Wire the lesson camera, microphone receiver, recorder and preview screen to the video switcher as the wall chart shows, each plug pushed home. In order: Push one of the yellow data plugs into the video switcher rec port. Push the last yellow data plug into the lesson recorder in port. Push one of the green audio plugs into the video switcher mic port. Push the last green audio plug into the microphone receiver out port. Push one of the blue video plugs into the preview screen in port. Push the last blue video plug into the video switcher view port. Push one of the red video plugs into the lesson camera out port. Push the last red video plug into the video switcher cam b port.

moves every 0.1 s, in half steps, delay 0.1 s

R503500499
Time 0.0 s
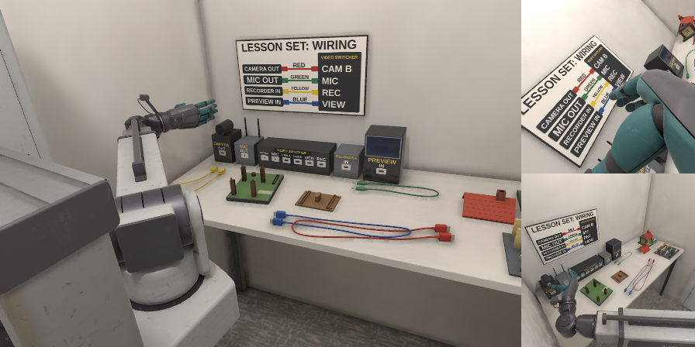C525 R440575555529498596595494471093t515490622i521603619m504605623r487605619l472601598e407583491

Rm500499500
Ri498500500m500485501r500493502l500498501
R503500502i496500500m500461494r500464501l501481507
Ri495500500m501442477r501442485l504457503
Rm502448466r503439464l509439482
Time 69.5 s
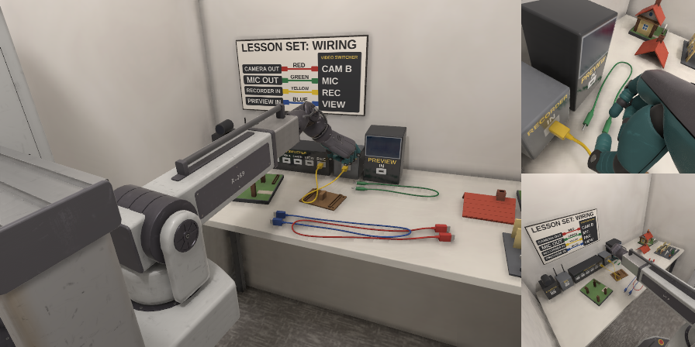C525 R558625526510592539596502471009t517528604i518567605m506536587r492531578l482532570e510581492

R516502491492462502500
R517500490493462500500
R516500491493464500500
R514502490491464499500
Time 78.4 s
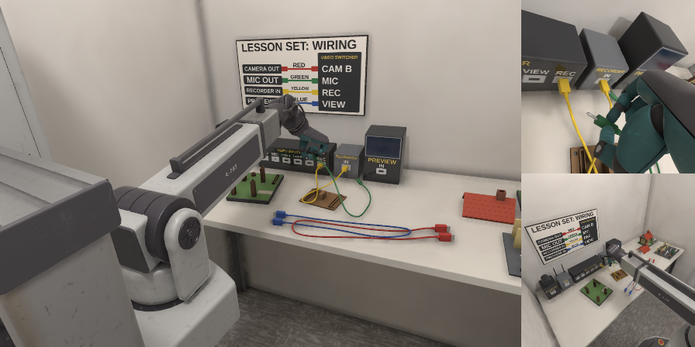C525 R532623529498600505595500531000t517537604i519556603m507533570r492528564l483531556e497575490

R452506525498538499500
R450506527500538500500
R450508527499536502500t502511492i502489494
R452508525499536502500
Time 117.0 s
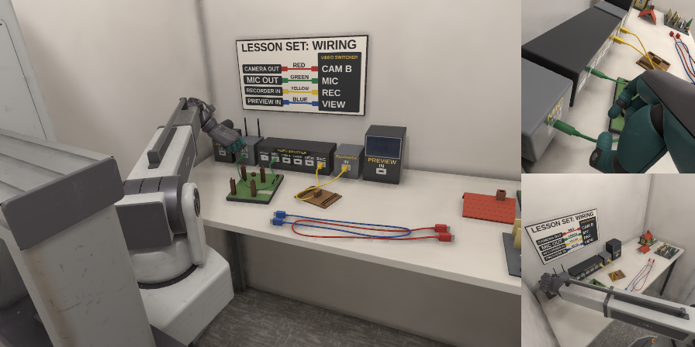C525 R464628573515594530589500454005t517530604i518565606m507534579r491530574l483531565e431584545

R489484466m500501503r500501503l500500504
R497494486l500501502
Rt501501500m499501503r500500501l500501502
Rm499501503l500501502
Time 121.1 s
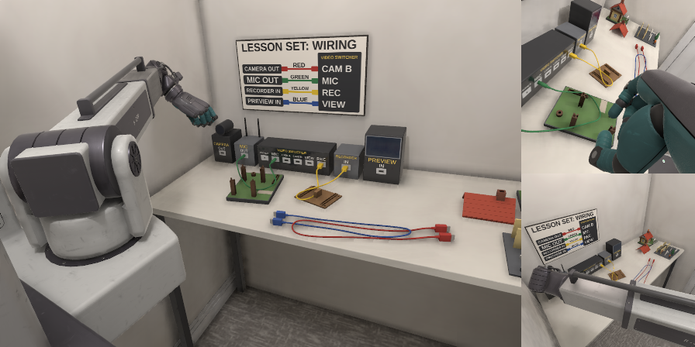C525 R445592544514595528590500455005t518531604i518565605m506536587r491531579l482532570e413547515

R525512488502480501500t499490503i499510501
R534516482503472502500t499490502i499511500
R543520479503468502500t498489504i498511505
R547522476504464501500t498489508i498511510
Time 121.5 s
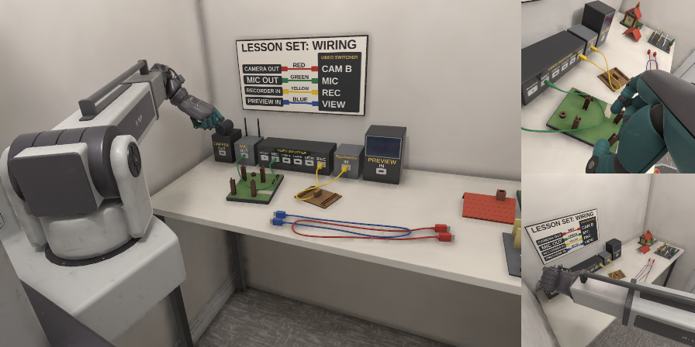C525 R450594542509595530595501468020t517521606i517575606m506536587r491531579l482532570e418549507

R547524476506462502500t499489512i499511514
R547522476505462503500t500492511i500505511
R547522476505462503500
R547522476505462503500i500501502
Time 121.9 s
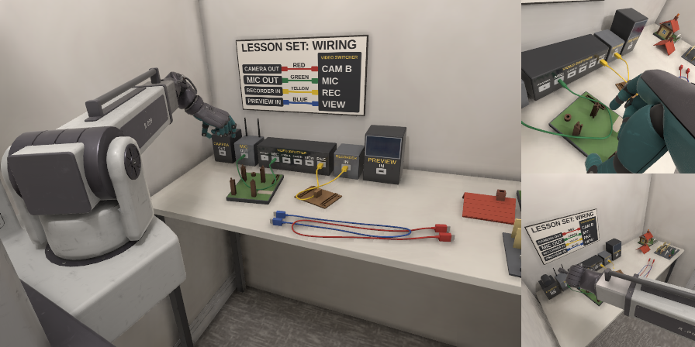C525 R459599537499594534600503496041t515507618i515589620m506536587r491531579l482532570e430553493

R550522476502462504500t500499501
R550524476502462504500
R547524476504464505500
R547524476504464505500
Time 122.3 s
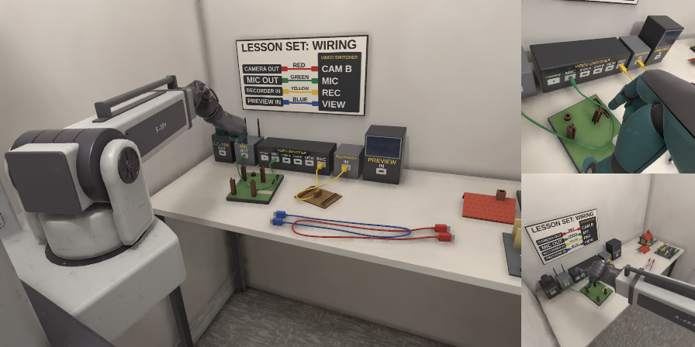C525 R469605532487593534597505524043t515505621i515590622m506536587r491531579l482532570e444557481

R549524470502462504500
R546524464501462503500
R545524458501462503500
R544526453501462503500
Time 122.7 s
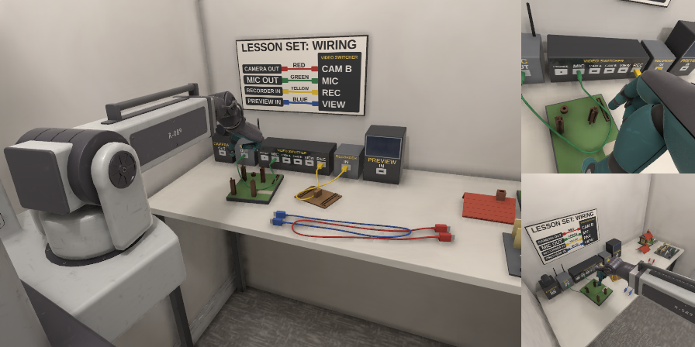C525 R478610526475592530586507550043t515505621i515590622m506536587r491531579l482532570e459561471

R542528449499462502500
R540528448499462502500
R540528445499462502500
R540528445499462502500
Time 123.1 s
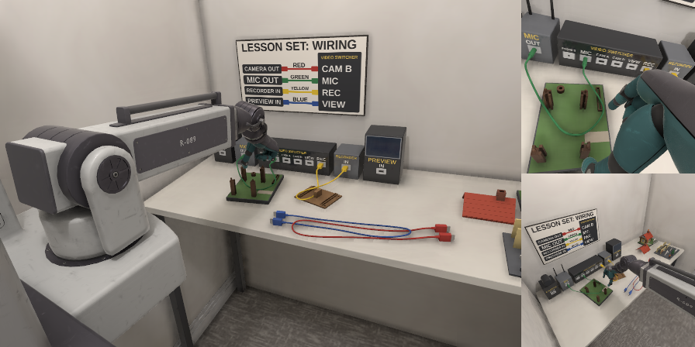C525 R487616515466592521568508573043t515505621i515590622m506536587r491531579l482532570e474566460

R536528443496460502500
R534530439496460502500
R531532432497462501500
R526534426497462501500
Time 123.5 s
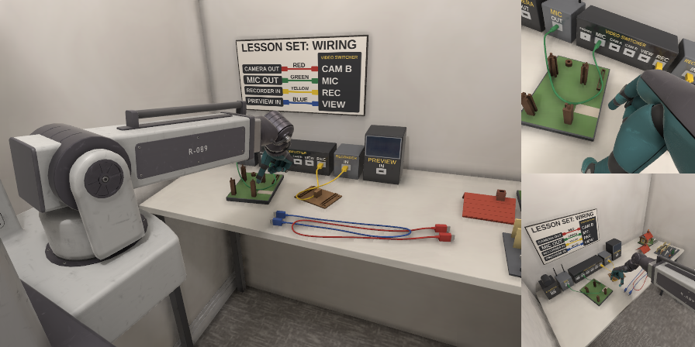C525 R494622501461591509544510589043t515505621i515590622m506536587r491531579l482532570e488571452

R518536420496462502500
R516536419494462501500
R514534422496464499500
R513528431496468499500
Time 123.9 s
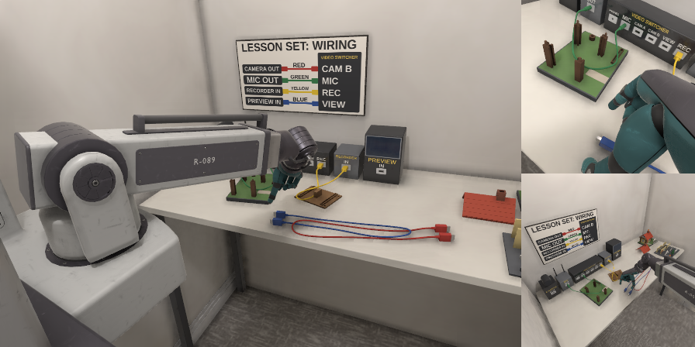C525 R499630484459591497518512598043t515505621i515590622m506536587r491531579l482532570e498577442

R510522449496476499500
R507514468497484501500
R503508485
R502502497497498501500
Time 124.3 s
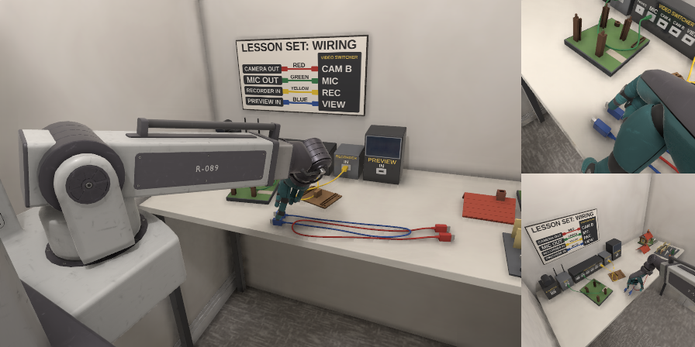C525 R500635472461591488500513599043t515505621i515590622m506536587r491531579l482532570e503580436

R502500501
hold
R502504501
R505520503
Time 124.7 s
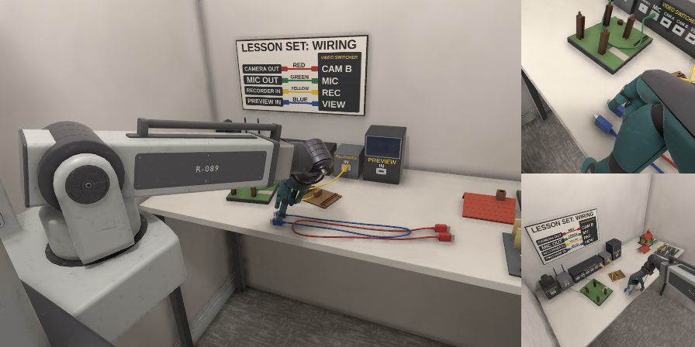C525 R501635471461591487499513599043t515505621i515590622m506536587r491531579l482532570e504580436

R507536504
R507540504
R504532505498502499500
R503518507
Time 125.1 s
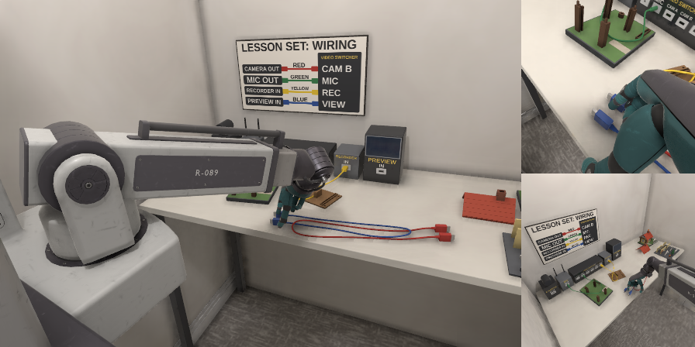C525 R502641472461591487499514599043t515505621i515590622m506536587r491531579l482532570e505586437

R503506509500500500500
R504496512
R506490516
R507490519
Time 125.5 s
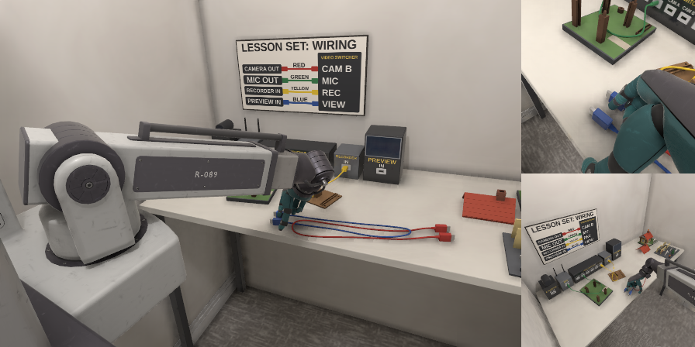C525 R502643473461591487499514599043t515505621i515590622m506536587r491531579l482532570e505587439

R508494520
R508498520
R507502519
R507504519
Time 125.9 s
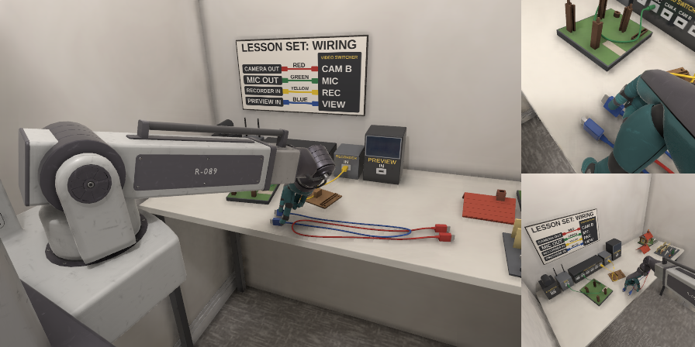C525 R503641478461591487499514599043t515505621i515590622m506536587r491531579l482532570e507586443

R506506516
R505508511
R503508507
hold
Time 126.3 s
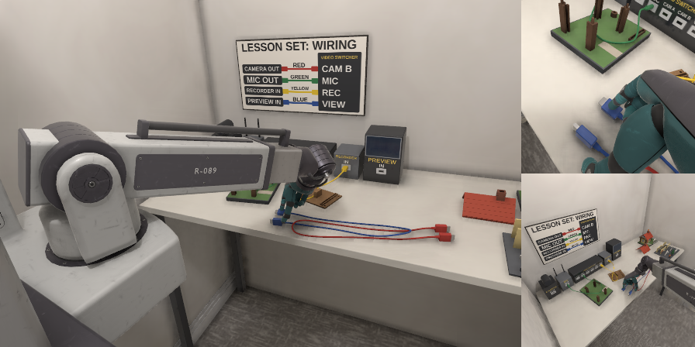C525 R504643481461591487499514599043t515505621i515590622m506536587r491531579l482532570e508587446

R502500501
R501488498
R501476498t500501499i500499497
R500476500500502500500t500505492i500495492
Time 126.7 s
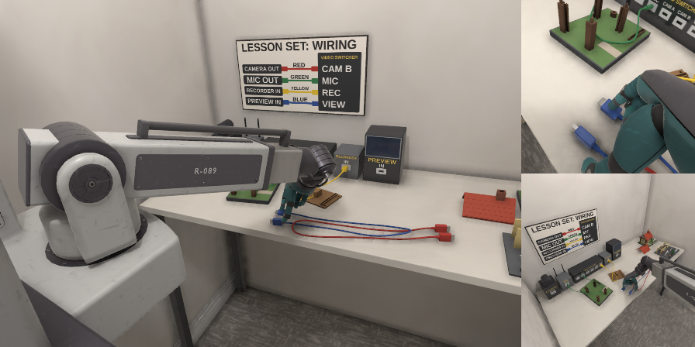C525 R504642481461591487499514599043t515505621i515590622m506536587r491531579l482532570e508587446

R502484504502504501500t500508488i500492488
R504492508503508502500t501511487i501491486
R507500514506514502500t501510491i501490490
R509510518511522502500t501510494i501490495
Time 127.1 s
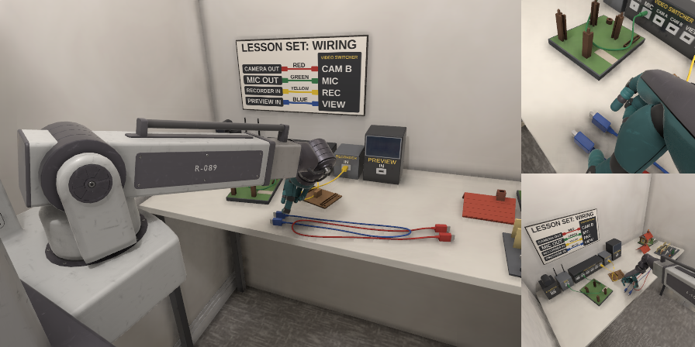C525 R505638482460591489503513599031t516513610i515581610m506536587r491531579l482532570e508584445

R510520521512528503500t500506499i501495498m500499499r500500498l501500500
R509524523513528502500t500501500i500499500m500499500r500500499l500500501
R507524522512524501500t500501499i500498500m500500501
R508518517509520501500t500505498i501493498m500500499r500499498l500501500
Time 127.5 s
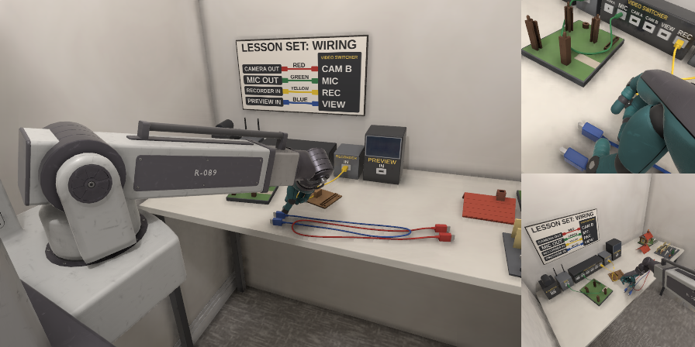C525 R506642487458590504521505598018t517522606i517573605m506536586r491532578l482532570e506589443

R505512511506514502500t501514496i502485494m500499496r500499496l501500497
R504506505t500500499i500501500m500501500r500499500l500501501
R502502501501502498500t500496500i499505502r500500501l500500502
Rl500501502
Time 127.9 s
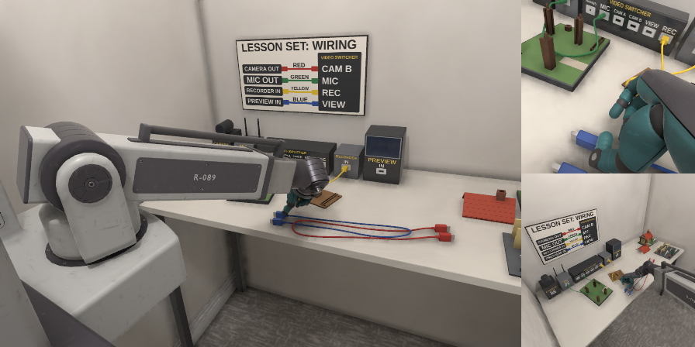C525 R507644489458590513531501595004t517530603i518564602m506535584r491531576l482532568e504592442

Rt500497501m500500501l500500501
R500500500t500498501i500503500
R498494492494496501500t499495502i499506500
R495488479487490501500t499492503i499508502
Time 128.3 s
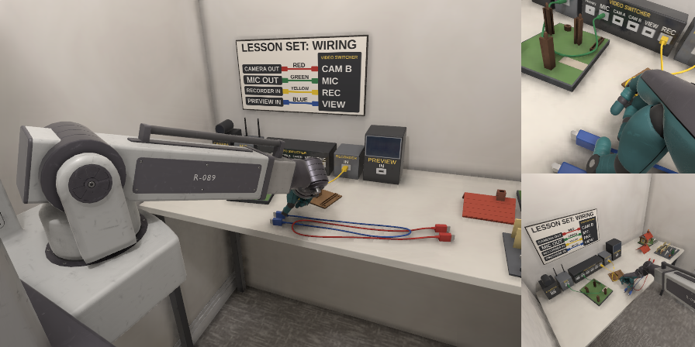C525 R507644489458590513531500595016t517523604i517572605m506536587r491531578l481532570e504592441

R489480466480486501500t498490506i498510507
R486474457474482502500t499489510i499511511
R485470451472480503500t499489513i499508513
R484472453472480503500t501492510i500503509
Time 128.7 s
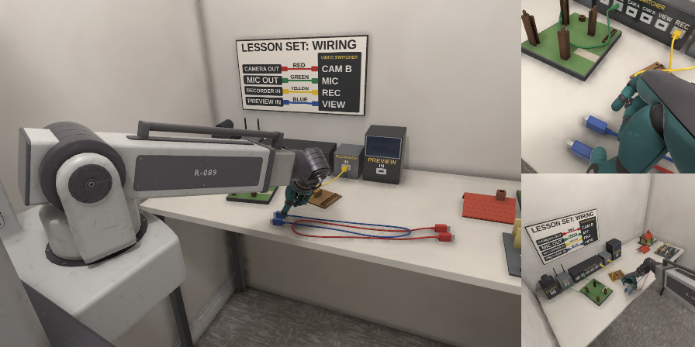C525 R505640482457590497522513597032t515513611i515584612m506536587r491531578l481532570e504586441

R487476462476482500500t500496505i500500505
R491486474483488500500i500502502
R496508488490494500500
R501530496i500502500
